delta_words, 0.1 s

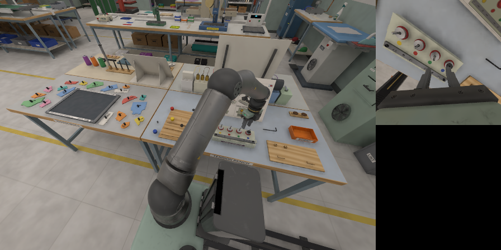R 362 614 512, -1 100 -9, 90 5 44, 37. Base. Camera 735, 0 77 64, 100 0 0

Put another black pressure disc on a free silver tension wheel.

R left 49 down 1 away 5 tipnear 5 cw 4 close 1 B500500500
